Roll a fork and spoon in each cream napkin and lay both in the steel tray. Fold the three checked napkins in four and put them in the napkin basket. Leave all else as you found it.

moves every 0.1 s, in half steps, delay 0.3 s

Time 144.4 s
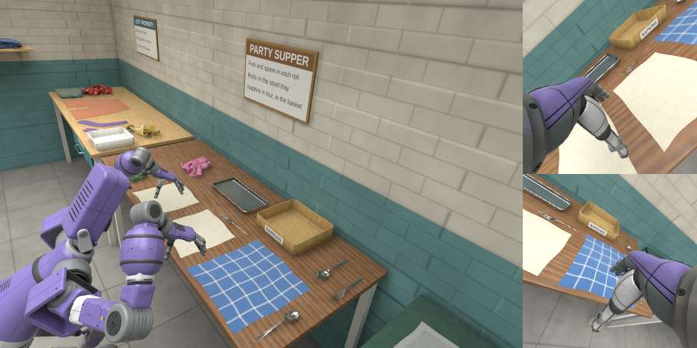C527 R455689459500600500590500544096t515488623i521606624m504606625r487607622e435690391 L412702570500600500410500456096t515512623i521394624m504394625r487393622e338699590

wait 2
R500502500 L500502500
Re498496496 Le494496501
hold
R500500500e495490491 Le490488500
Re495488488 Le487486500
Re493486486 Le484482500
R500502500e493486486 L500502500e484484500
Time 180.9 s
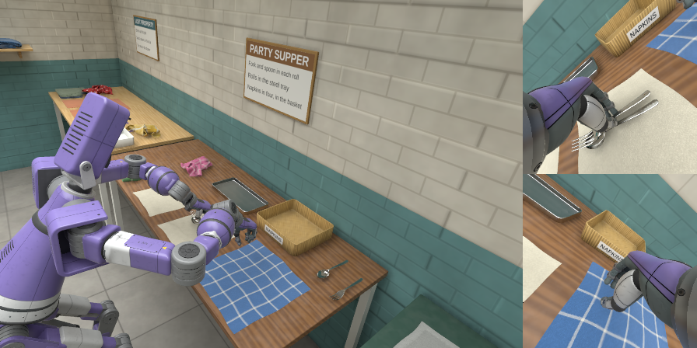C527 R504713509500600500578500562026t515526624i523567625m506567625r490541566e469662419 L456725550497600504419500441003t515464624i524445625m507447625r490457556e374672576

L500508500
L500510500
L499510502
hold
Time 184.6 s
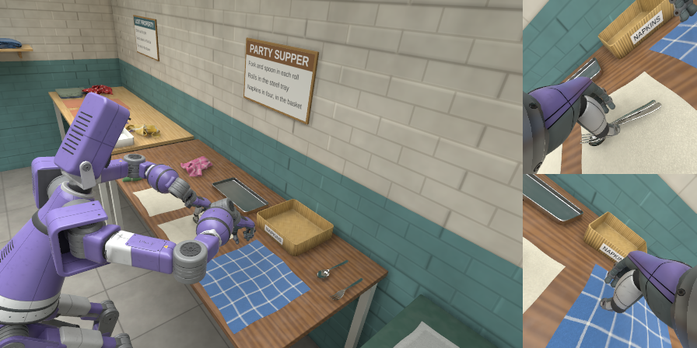C527 R501714514500600500579500562032t514524624i523570625m506570625r490541566e469663423 L455721552499600502420500440032t515477625i524430626m506430625r490460566e372671577

R457514568 L481496583
R458516567 L484500583498498499500
R461520564 L488502575
R466524555 L494510565500498500500
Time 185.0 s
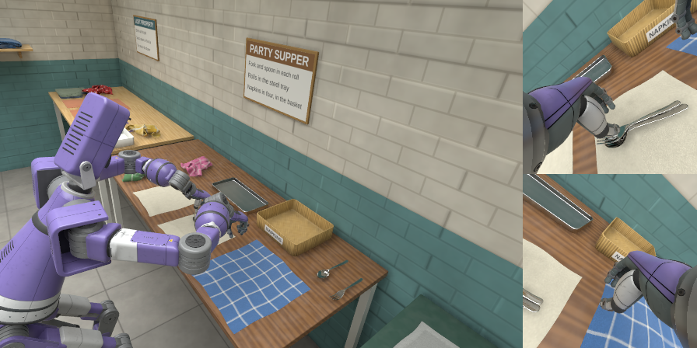C527 R492716527500600500579500562032t514523624i523570625m506570625r490541566e470665435 L452719566499600501421500438032t515477625i524430626m506430625r490460566e364669582

R473524545 L499518548
R481522533 L503520531
R487518523 L504516521
R493510512 L501510511
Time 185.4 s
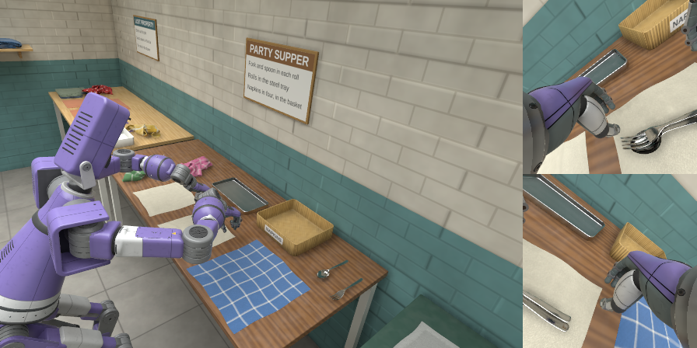C527 R485721538500600500579500562032t514523624i523570625m506570625r490541566e469668447 L451721579499600500422500437032t515477625i524430626m506430625r490460566e358670584

hold
hold
L500500500
hold
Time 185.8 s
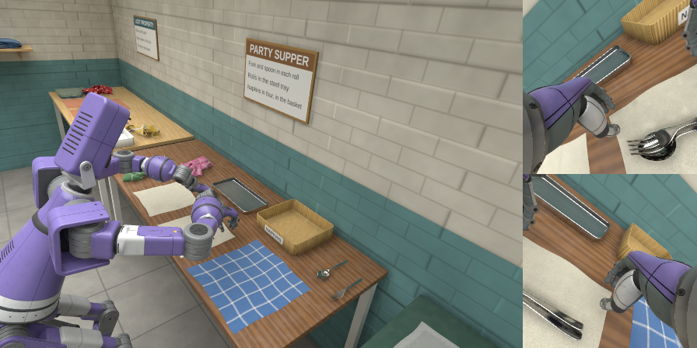C527 R484723542500600500579500562032t514523624i523570625m506570625r490541566e468669450 L451723582500600500422500437032t515477625i524430626m506430625r490460566e358671584

R500504500 L502504501e503496500
R500512500 L502510501e503498500
R500520500 L502518501e501506498
R500522500500498500500 L500524500e498510499
R500522500 L502524501
R500522500 L502522501498500499500
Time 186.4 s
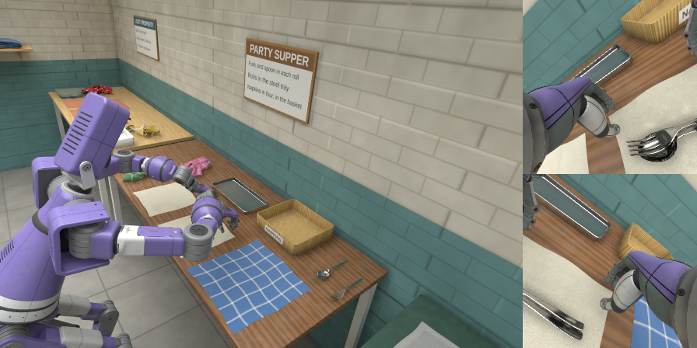C527 R484725542500600500579500562032t514523624i523570625m506570625r490541566e468670450 L452725583499600500422500437032t515477625i524430626m506430625r490460566e358672584

R500518500 L500516500
R500512500 L500512500
hold
R500502500
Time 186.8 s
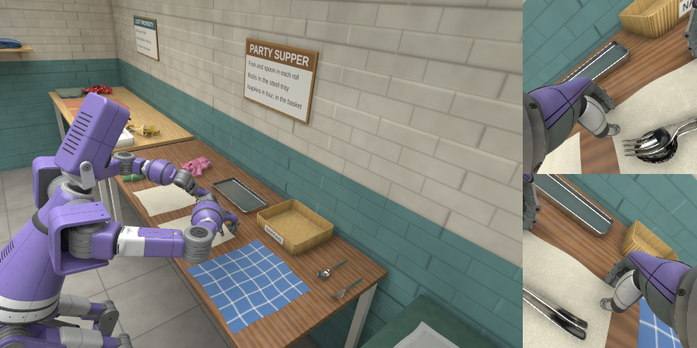C527 R484730542500600500578500562032t514523624i523570625m506570625r490541566e468672451 L452730583500600500422500437032t515477625i524430626m506430625r490460566e358674583

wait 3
R500502500 L500502500
R500506500 L500506500
R500508500 L500508500
R500506500 L500508500
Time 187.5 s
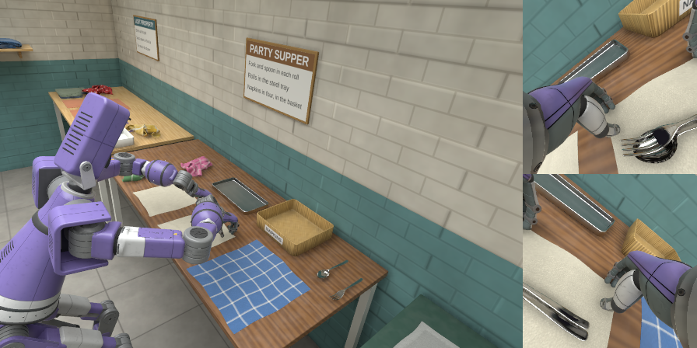C527 R484731542500600500578500562032t514523624i523570625m506570625r490541566e468673451 L452731583500600500422500437032t515477625i524430626m506430625r490460566e358674583

R500508500t501500500 L500508500
R500508500499500502500 L500510500t500500499
hold
R500510500i501501500m500501500
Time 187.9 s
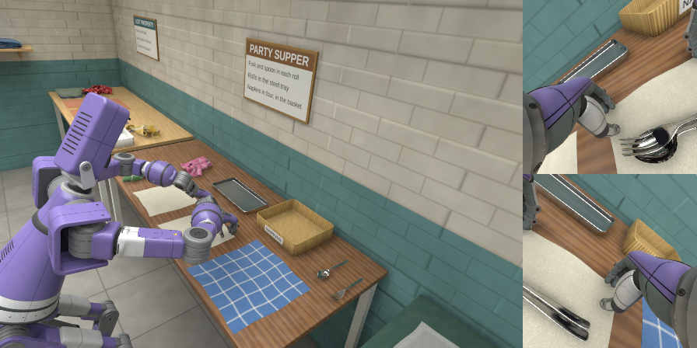C527 R484731542501600501578499562032t514523624i523570625m506570625r490541566e468673451 L452731583500600500422500437032t515477625i524430625m506430625r490460566e358675583

hold
Li500499500m501499500
hold
Rt501500501 Lt501499500
Rt501502500i500499500m500498500 Lt500498500i500502500m500502500
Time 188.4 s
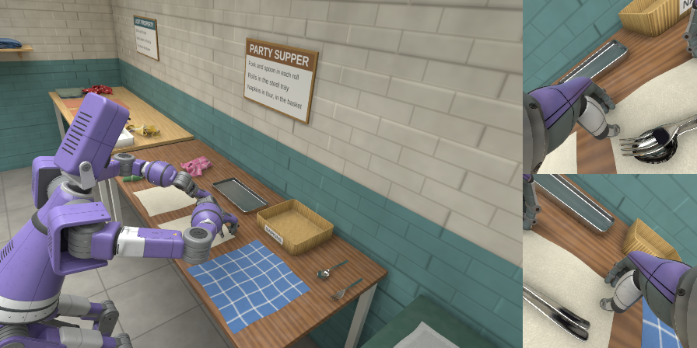C527 R484731542500600500578500562032t515523624i524570625m506570625r490541566e468673451 L452731583501600500422501437032t515477624i524430625m507430625r490460566e358675583

R500508500t500505500i500496500m500496500 Lt500496500i500504500m500504500
Rm500496500
Ri500496500m500496500 Li500504500m500504500
Rt501505500i500496500m500496500 Lt500496500i500504500m500504500
Rt501505500i500496500m500496500 Li500504500m500504500
Rt501506500i500496500m500496500 Lt500496500i500504500m500504500
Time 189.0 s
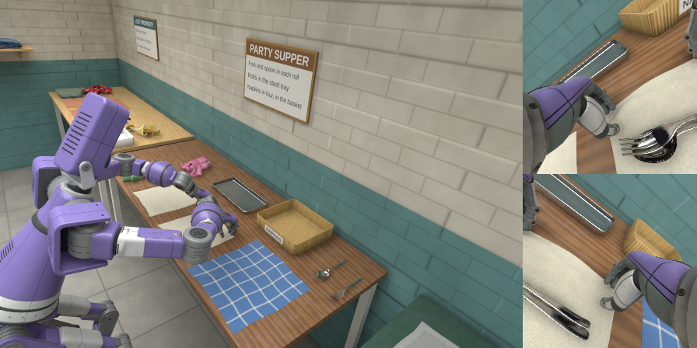C527 R483731542500600500578500562026t514525624i524566625m506566625r490541566e468673451 L452731583501600500422500437026t515475624i524434625m507434625r490460566e358675583

Rt501507499i500496500m500496500 Lt500495500i500504500m500504500
Rt500507499i500496500m500496500 Li500504500m500504500
Rt500507499i500495500m500496500 Lt501494500i500504500m500504500
Rt500505500i500495500m500496500 Lt501493499i500504500m500504500
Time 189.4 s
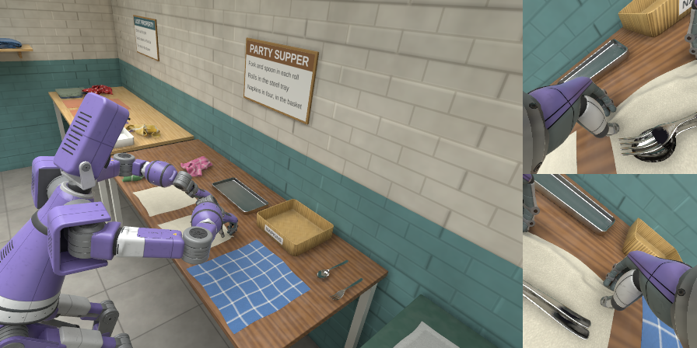C527 R483731542500600500578500562018t515528625i524561625m506561625r490541566e468673451 L452731582500600499422500437020t514474625i524439625m507439625r490460566e358675583

Rt500504500i500495500m500496500 L500508503t501492499i500504500m500504500
Rt500504500i500495500m500495500 Lt500492499i500505500m500505500
Rt500505500i500495500m500495500 Lt500494500i500505500m500505500
Rt500506500i500495500m500495500 Lt500495500i500505500m500505500
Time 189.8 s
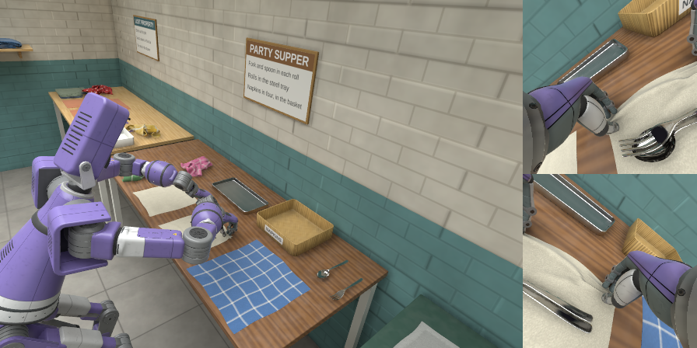C527 R483731542500600500578500562006t515534624i524555625m506556625r490541566e468673451 L452731583500600499422500437011t515470625i524444625m507444625r490460566e359675583

Rt500506500i500495499m500495500 L500510500t500495500i500505500m500505500
Rt500507500m500495500 Lt500494500i500505499m499505500
Rt500509499 Lt500493500
Rt501509499 L499510502t500491499
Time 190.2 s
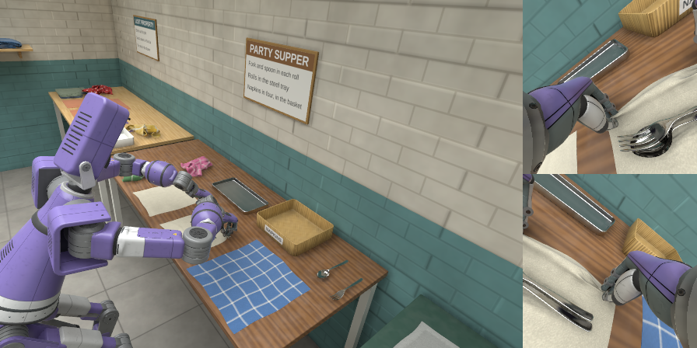C527 R483731542500600500578500562000t515537625i524549625m506550625r490541566e468673451 L452731583500600500422500437001t515465625i524449626m507450626r490460566e359675583

R503510500t501510497i499499500m499496498 Lt500492499i499500500
R501508498t502518493i497495498m499492496r500500498 Lt501487496i498504499m500505497r500500499
Rt503527489i496490495m499488493r500500497 L500510503t502480492i497508497m499509495r500500497
Rt503527490i496490496r500500497 Lt503473489i496511495m498512493
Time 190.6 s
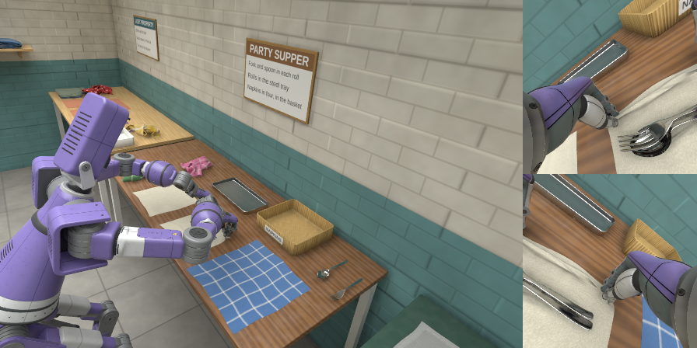C527 R483731542500600500578500562000t515539626i524548625m506548626r490541566e468673451 L452731582500600499422500437000t515464626i524451625m506452626r490460566e358675583

R503508500r500500497 Lr500500497
R503508500i497489495r500500497 Lr500500497
Ri499487494r500500497 Li498511495
Rr500501497 Lr500499497
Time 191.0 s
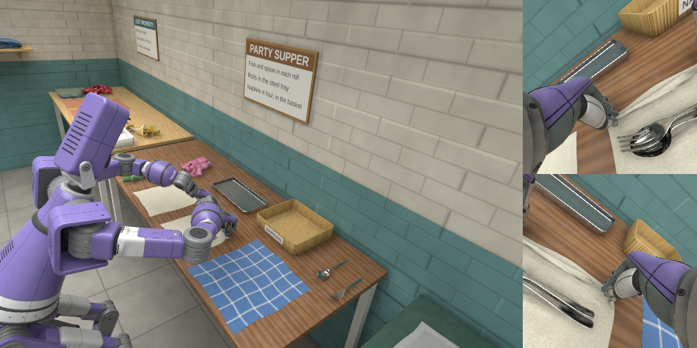C527 R483731542500600500578500563000t513545625i521549625m503546625r490541562e468673451 L452731583500600499422500437000t515463626i523452625m508452626r490459562e359675583

Ri495490496r500501497
R501508498t502517492i495493497m501493496 Lt502472489i495508496r500499497
Rr500501498
Ri497489495 Lr500499498
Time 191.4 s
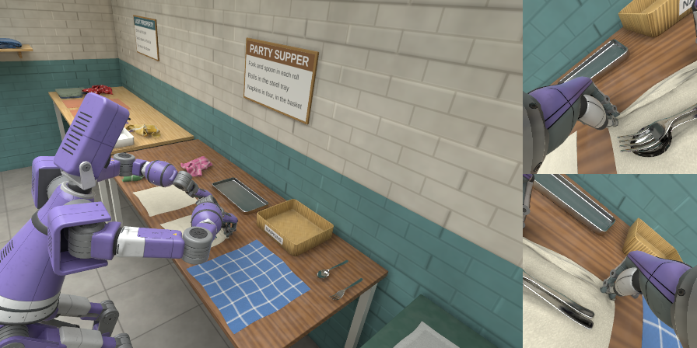C527 R483731542500600500578500563000t515551623i525546624m504544624r490542558e468673451 L452731583500600499422500437000t516463626i526454624m508452626r490459559e358675583

Rr500501499 Li495509496
Lr500499499
R500510500i494491496 Li496510496
L499508502
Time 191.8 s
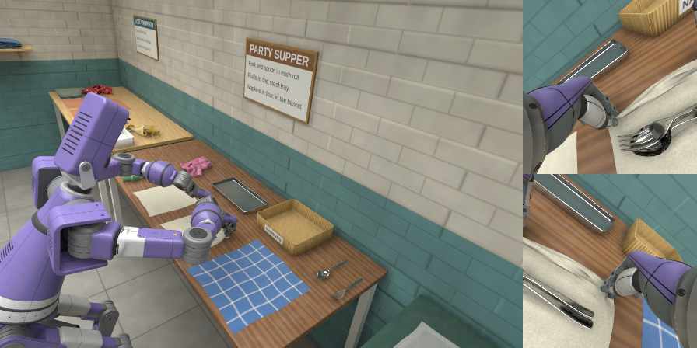C527 R483731542500600500578500562000t516552623i526547624m505540622r490543556e468673451 L452731583500600500422500437000t516463626i524452625m508452626r490457556e358675583

hold
Ri496490495
L499510502
R501508498
